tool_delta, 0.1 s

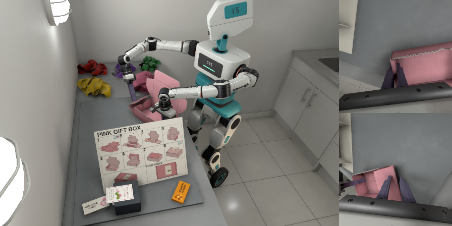R -179 965 1319, 26 88 -40, -32 47 82, 30. L 37 1019 1115, 8 99 8, -71 0 70, 9. Base. Camera 1932, 4 63 78, 100 -6 0

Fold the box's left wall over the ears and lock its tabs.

R500471512505520538501 L500502517500498503497 B500500500
